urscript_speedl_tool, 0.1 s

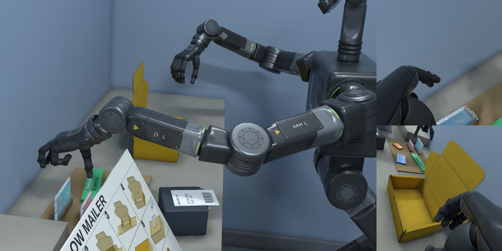R 36 479 1665, 0 97 -24, -71 -17 -68, 39, tips 15 20 125, 21 74 125, 4 74 125, -12 75 121, -28 77 109. L -259 552 1043, -14 98 14, 98 16 -12, 96, tips 15 12 123, 24 -104 125, 6 -106 125, -10 -40 66, -21 -39 60. Base. Camera 1502, 3 37 93, 100 -8 0

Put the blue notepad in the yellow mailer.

speedl(in_tool([0.000, 0.000, 0.000, 0.00, 0.00, 0.00]), a=5) # right
rq_move(150) # right
set_thumb([0.000, 0.000, 0.000]) # right
set_index([0.000, 0.000, 0.000]) # right
set_middle([0.000, 0.000, 0.000]) # right
set_ring([0.000, 0.000, 0.000]) # right
set_little([0.000, 0.000, 0.000]) # right
speedl(in_tool([-0.023, -0.004, -0.005, 0.00, -0.07, -0.03]), a=5) # left
rq_move(32) # left
set_thumb([0.000, -0.059, 0.001]) # left
set_index([0.000, 0.053, 0.001]) # left
set_middle([0.000, 0.056, 0.000]) # left
set_ring([0.000, 0.000, 0.000]) # left
set_little([0.000, 0.000, 0.000]) # left
set_base([0.000, 0.000, 0.00])
